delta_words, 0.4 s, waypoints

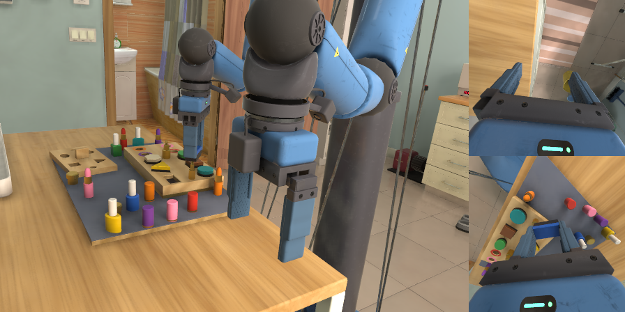R -73 277 842, 0 100 0, -15 0 -99, 46. L 49 224 407, 0 100 0, 53 0 -85, 94. Base. Camera 409, 2 32 95, 100 -7 0

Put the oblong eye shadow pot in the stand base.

R left 26 down 1 away 13 ccw 20 close 3 L right 0 B500500500
